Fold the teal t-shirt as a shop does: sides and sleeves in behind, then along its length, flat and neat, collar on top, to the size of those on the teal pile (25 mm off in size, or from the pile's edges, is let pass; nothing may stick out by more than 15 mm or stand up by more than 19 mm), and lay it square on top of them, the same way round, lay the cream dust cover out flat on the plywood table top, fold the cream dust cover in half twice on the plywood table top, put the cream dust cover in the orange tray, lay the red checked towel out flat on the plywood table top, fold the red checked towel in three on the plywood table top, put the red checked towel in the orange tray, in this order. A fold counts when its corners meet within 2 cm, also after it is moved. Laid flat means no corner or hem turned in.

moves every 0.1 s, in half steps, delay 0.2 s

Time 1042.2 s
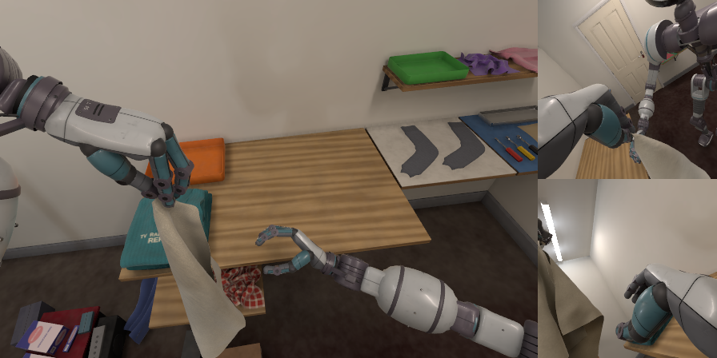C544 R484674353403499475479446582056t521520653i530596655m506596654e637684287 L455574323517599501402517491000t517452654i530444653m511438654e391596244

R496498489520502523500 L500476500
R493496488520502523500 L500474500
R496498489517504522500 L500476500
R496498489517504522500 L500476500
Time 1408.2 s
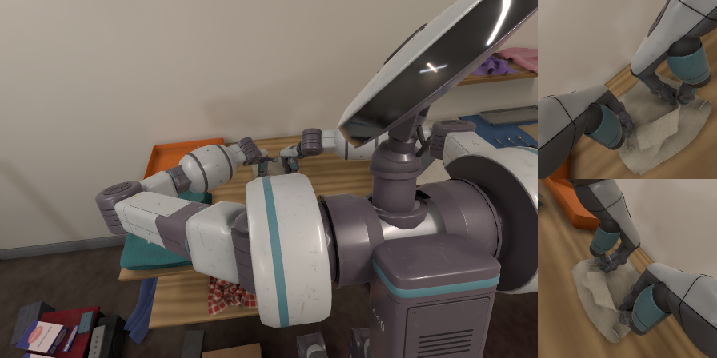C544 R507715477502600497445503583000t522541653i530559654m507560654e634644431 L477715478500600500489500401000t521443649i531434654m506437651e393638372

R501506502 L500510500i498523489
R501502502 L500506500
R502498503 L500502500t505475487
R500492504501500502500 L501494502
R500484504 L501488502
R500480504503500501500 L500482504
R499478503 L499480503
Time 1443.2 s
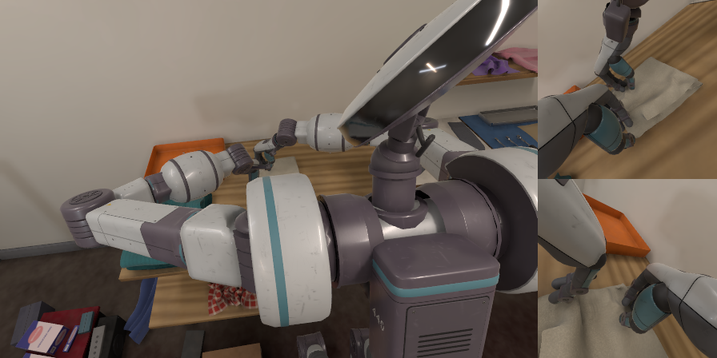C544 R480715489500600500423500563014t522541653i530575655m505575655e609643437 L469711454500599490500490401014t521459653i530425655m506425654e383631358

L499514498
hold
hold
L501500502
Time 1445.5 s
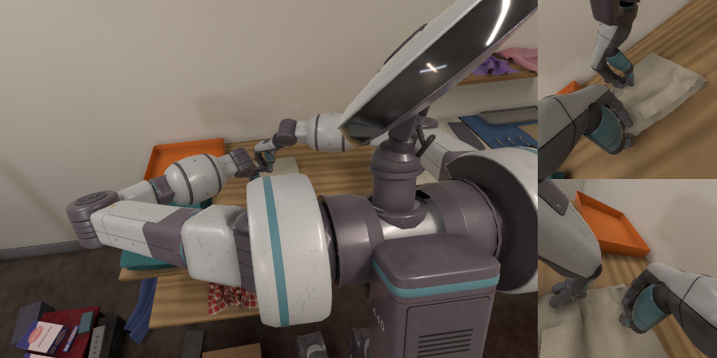C544 R480714489500600500423500564014t522541653i530575655m506576655e609643437 L469715455500600490501490400014t521459653i530426654m506425654e384632358

L501506497i501497501
Rm499500500 L500506496
R502506499 L501506493
L501506493i500497501
Ri500501500 L501506493
L501506493
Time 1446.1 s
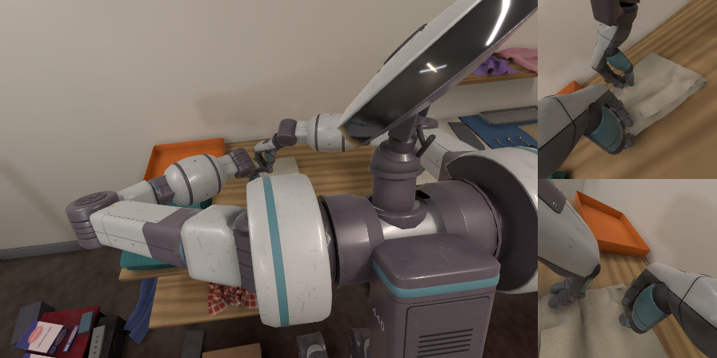C544 R480715489500600500423500564014t522541653i530575655m506575654e609643437 L469715454500600490501490400015t521459653i530424655m506425654e384632357

L501506493
R500506500i499500500 L501506493i500501500
L501506493
L501506493i500502499
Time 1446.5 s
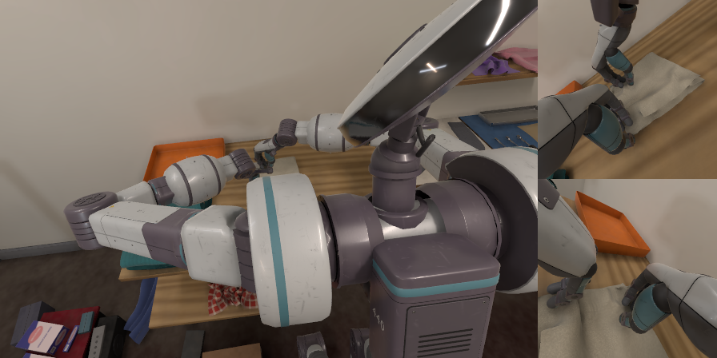C544 R480715489500600500423500564014t522541653i530576655m506575654e609643437 L469714453500600490501490400016t521459653i530422656m506425654e383632357

L501506493i500502499
L499504494i500502499
L499504494
Ri501500501 L501504493
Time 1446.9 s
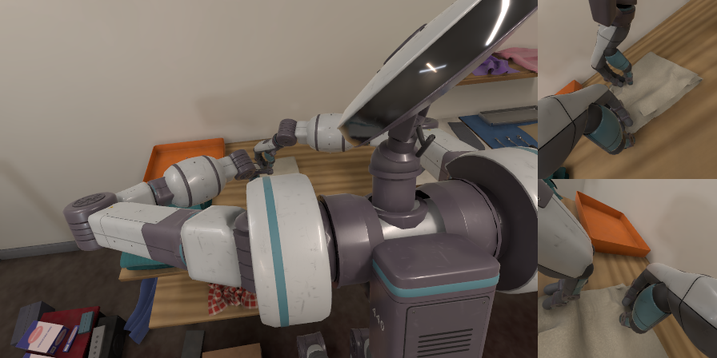C544 R480715489500600500423500563014t521541653i529575654m506575654e609643437 L469715452500600490501490400015t521459653i530424655m506425654e383632356

L501504493i500501500
L499504494
Rm501500500
L499504498
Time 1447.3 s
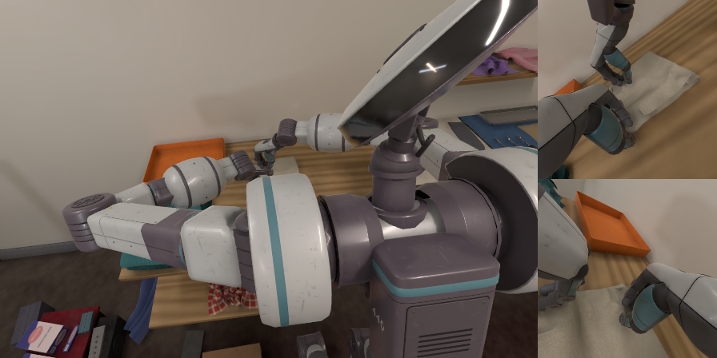C544 R480714489500600500423500563014t521541653i530575655m506575654e609643437 L469715450500600490501490401014t521459653i530425654m506425654e383632355

R500508500
Ri500501500
L500500500t500502500i500498500m500498500
Rm499501500 L498498501t500506500i500494500m500494500
Ri500501500 L498494501t500509500i500489500m500491500
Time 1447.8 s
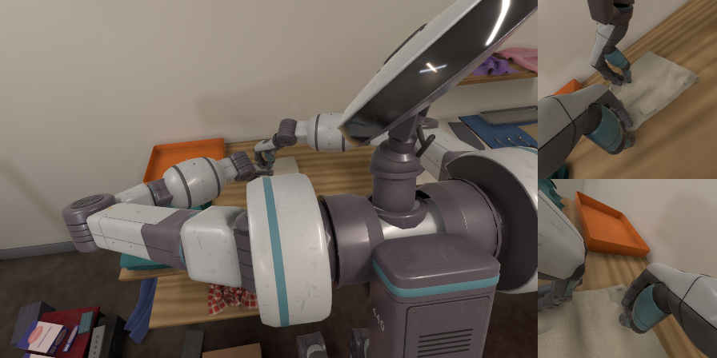C544 R480715489500600500423500564014t521541653i530575655m506575654e609643437 L469715450500599490501490401015t521460653i530425654m506425654e383632355

R502506499 L498488501t500511500i500488500m500489500
L500480500t500511500i500489500m500489500
Ri500501500 L500476500500502500500t500510500i500492500m500491500
L500476500502508499500
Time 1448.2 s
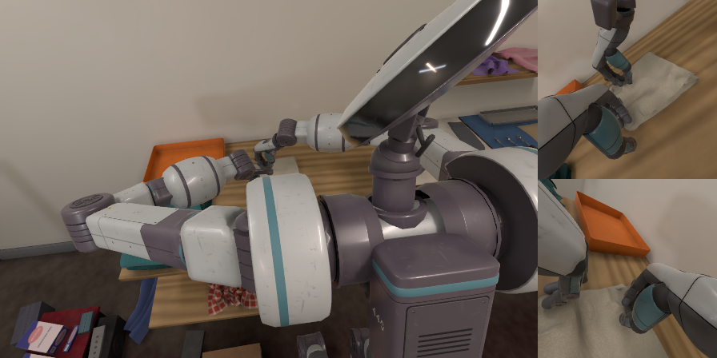C544 R480715489500600500423500564014t521541653i530575655m506576654e609643437 L469712450500599490501490401039t521471653i530412654m506412654e382631355

L501476502503518498500
L499478503505524497500i500499500
L500478504505528497500
L500480504505530497500
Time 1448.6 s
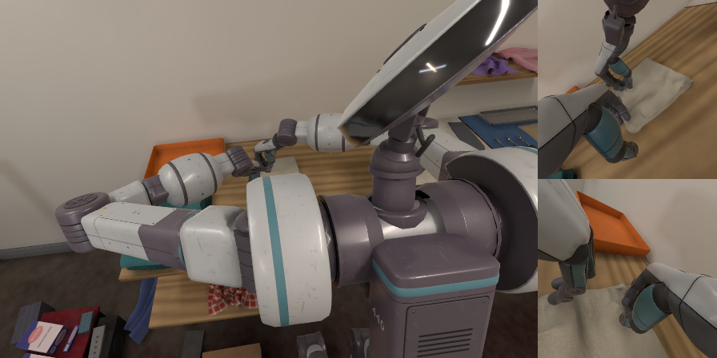C544 R480715489500600500423500564014t521541653i530576654m506576654e609643437 L469707450500600492490492401050t521477653i530407654m506407654e381628353

L501480506507530496500
L501482506507530496500
R500508500m500500501 L500482509506528499500
L501484511505528497500
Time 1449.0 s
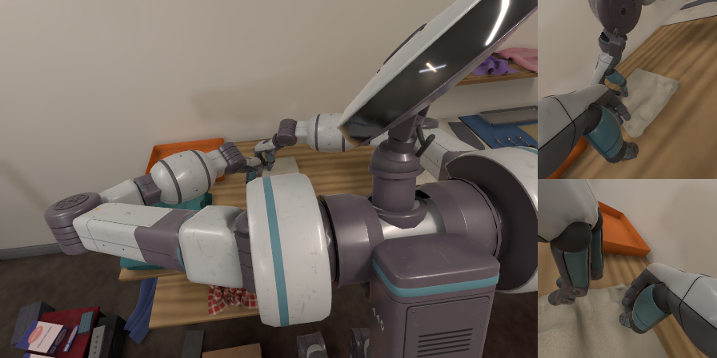C544 R480715489500600500423500564014t521541653i530575654m506576654e609643437 L469703451500600496469497405050t521477653i530407654m506407654e379625350

R501506502 L501486511507530496500e496482497
L501488511507530496500
L502488512505528497500
R502506499 L501490513505528497500
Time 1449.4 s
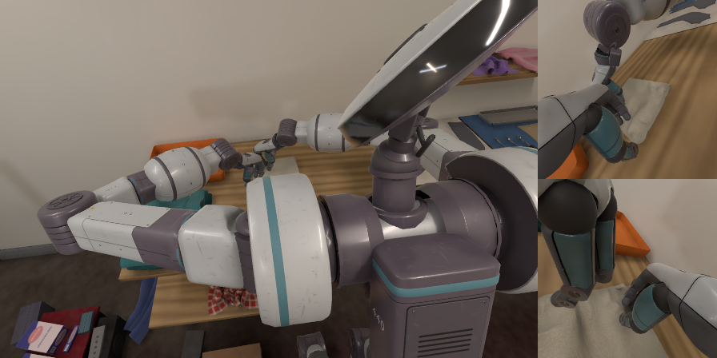C544 R480715489500600500423500563014t521541653i530575654m506575655e609643437 L470700453502600501450502413050t521478653i530407654m506407654e378622349

L502492515505526497500
L502496512505524497500
Rm501501500 L503498510503518498500
L501500506502512499500
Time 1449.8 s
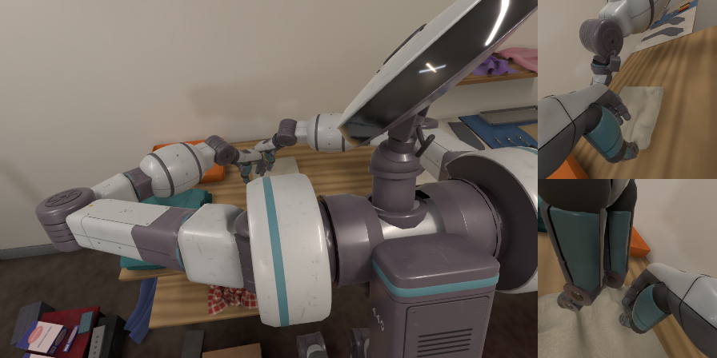C544 R480715489500600500423500563014t521541653i530575654m506575655e609643437 L471698456504600504435506424050t521478653i530407654m506407654e378621350

hold
Rm500501500
hold
Ri500500501m499501500 L500500500
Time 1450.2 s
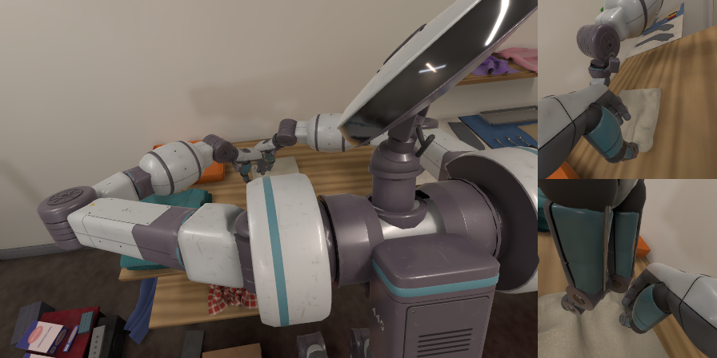C544 R480715489500600500423500564014t521541653i530575655m506575654e609643437 L471698457504600505431506428050t521478653i530407654m506407654e379621351

L500500500500502500500t500501500i500498500m500498500
R500498500 L500500500500504500500t500505500i500495500m500494500
R500488500 L501500502500506500500i500495500
R501470502 L499498503500508500500
R501458502i500500499m500499500 L500496500500512500500
R502458499500502500500 L500498500500512500500
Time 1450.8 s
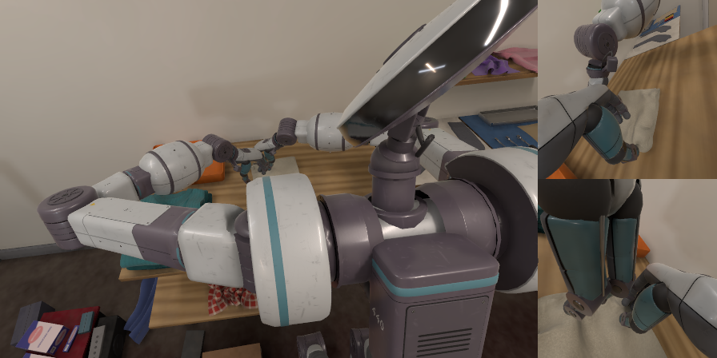C544 R480712489500600500423500564014t521541653i530575655m506576654e610642437 L471698457505600505428507431060t521482653i530402654m506401654e379621351

R503468498500506500500 L502500499500512500500
R507472501502508499500 L503502501500512500500
R515476503500510500500e511484503 L507500501500510500500
R522480502500512500500e520484503 L510500501500510500500
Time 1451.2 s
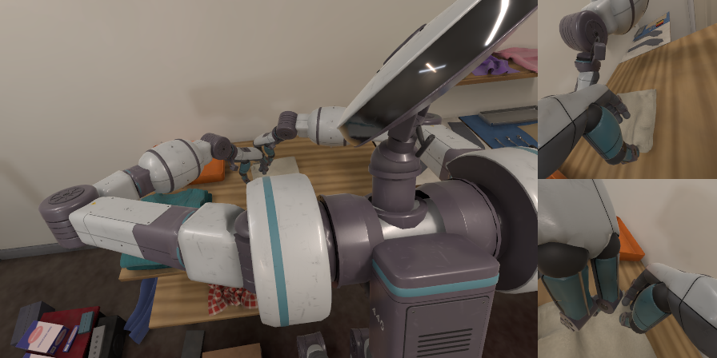C544 R481705489500600500425500566014t521541653i530575654m506575654e611639438 L471697457505600504422507437061t521482653i530402654m506401654e379622352

R528482500500512500500 L512500500500510500500
R536486498500512500500 L515502498498510501500e503496514
R539480501500510500500 L516500500500508500500e506498515
R549484502500510500500 L520500498500508500500e506502515
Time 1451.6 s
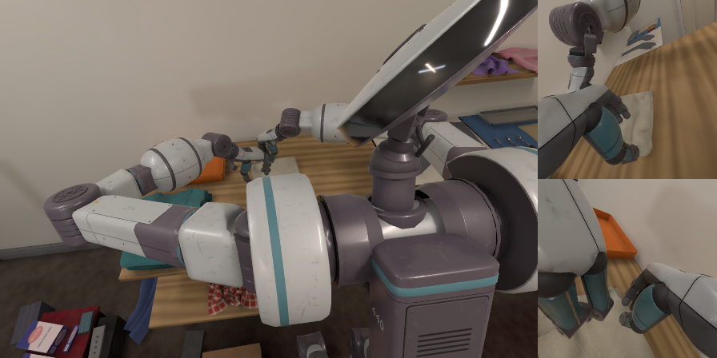C544 R486701489500600500431500572014t521541653i530575654m506575654e616637438 L474697457505600504418507443061t521482653i530402654m506401654e380622355

R553488500499510498500 L521504497498510501500
R562490500499512498500 L524502498498510501500
R565486502500512500500 L526500501500510500500
R573490503500512500500e562492484 L530502499500510500500
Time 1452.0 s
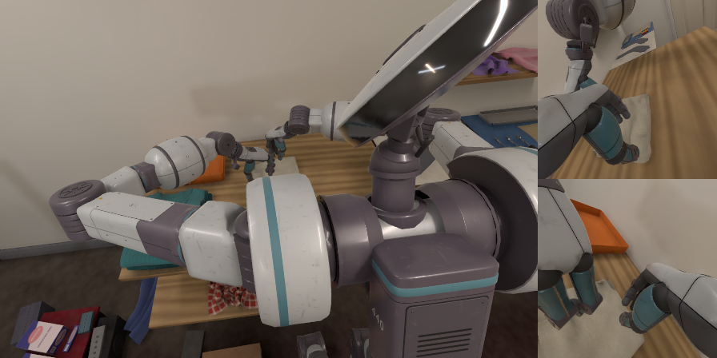C544 R497698490500600500436500577014t521541653i530575654m506575654e625636437 L478698457505600503414506448061t521482653i530402654m506401654e381623358

R577492503500510500500e564488483 L531504499500510500500
R583494501499510498500e568488478 L533504498500510500500
R587496499497512499500e570492474 L533504498498508501500
R583496501498510501500e567492472 L533502498498508501500
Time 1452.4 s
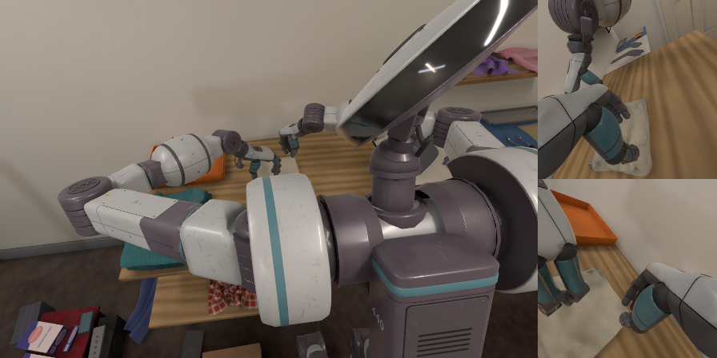C544 R512696490500600501442500582014t521541653i530575654m506575654e639634433 L484698456505600503411506455061t521482653i530402654m506401654e384624362

R576500501500508500500e560494473 L529504498500508500500
R560500501499506498500 L523502501
R541502500499506498500 L516504500500504500500
R521500500 L509500500
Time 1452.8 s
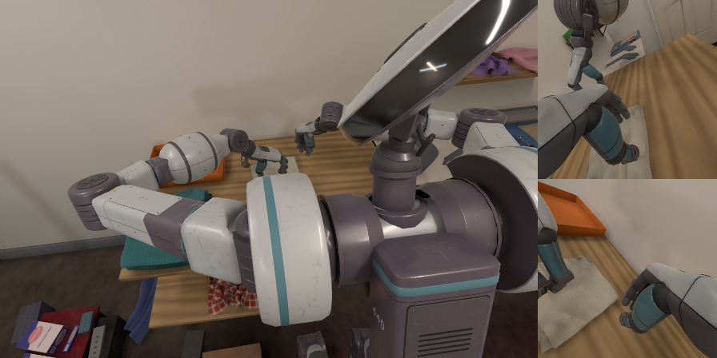C544 R528695490500600500448500585014t521541653i530575654m506575654e651633427 L490699456505600502409506459061t521482653i530402654m506401654e386625366

R507500501
hold
hold
L504502500
L510502501500502500500
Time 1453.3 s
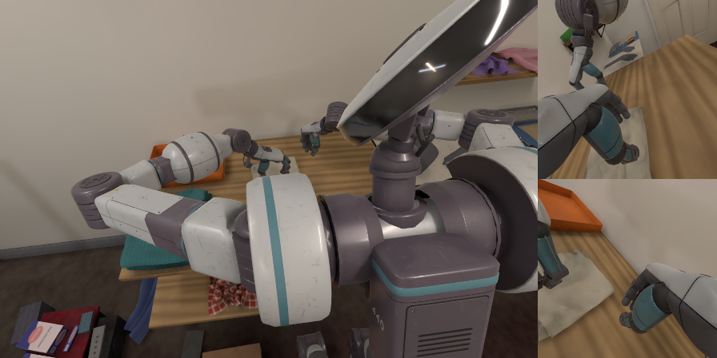C544 R531695491501600500449500586014t521541653i530575654m506575654e653633426 L491699456505600502408505460061t521482653i530402654m506401654e386626367

L519504501
L523506501501504502500
L528508500499506503500
L529510502498506501500
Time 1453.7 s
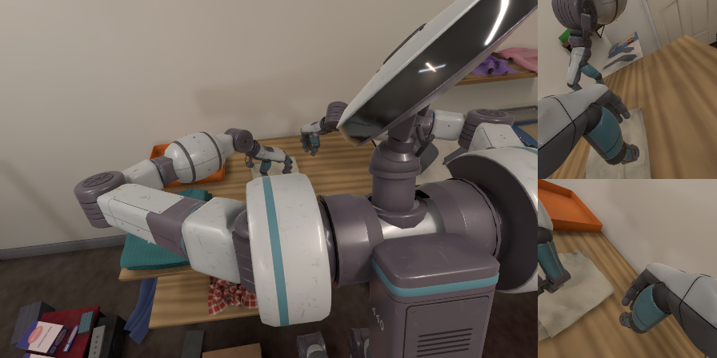C544 R531695491501600500449500586014t521541653i530575654m506575654e653633426 L494700456505600502408505462061t521482653i530402654m506401654e388627369

L529512502500506500500
L526514501500504500500
L522514502501504502500
L519514501501506502500e513502518
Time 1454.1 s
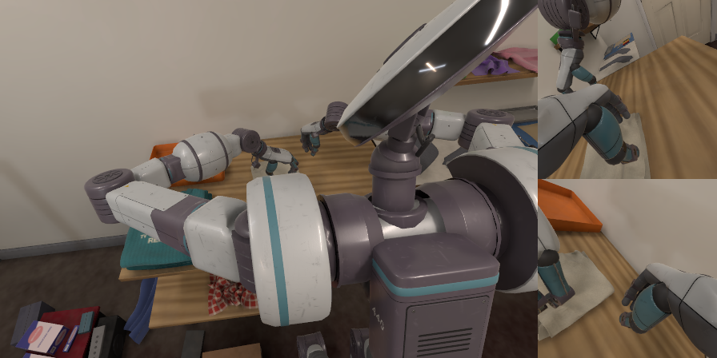C544 R531695491501600500449500586014t521541653i530575654m506575654e653633426 L500702456504600501406504465061t521482653i530402654m506401654e391629374

L512516500500506500500
L507516501500506500500
L503522498
L503520501
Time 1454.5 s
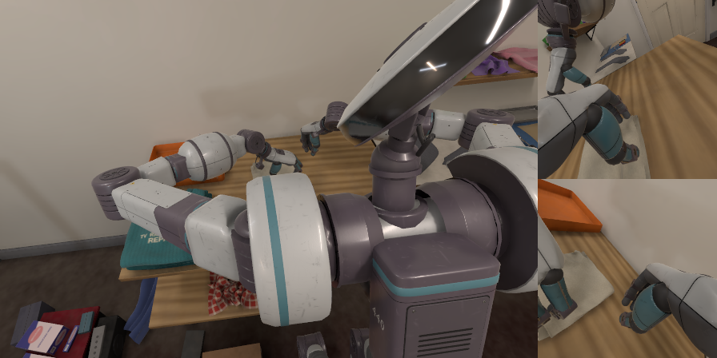C544 R531695491501600500449500586014t521541653i530575654m506575654e653633426 L503705457503600501405504469061t521482653i530402654m506401654e393630376

L500522500
L500524500
L500526500
L500524500
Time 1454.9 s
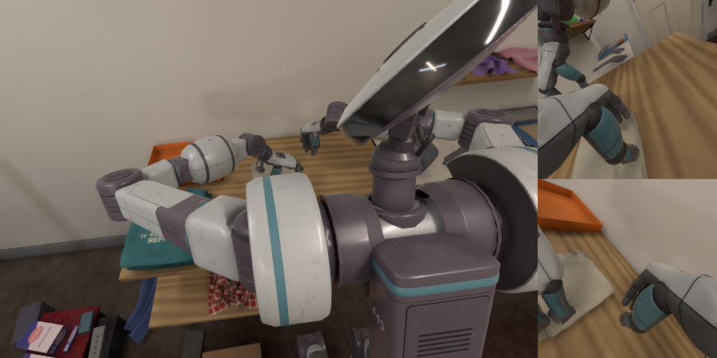C544 R531695491501600500449500586014t521541653i530575654m506575654e653633426 L503710456503600501405504470061t521482653i530402654m506401654e394632377

L500518500
L500512500
hold
hold
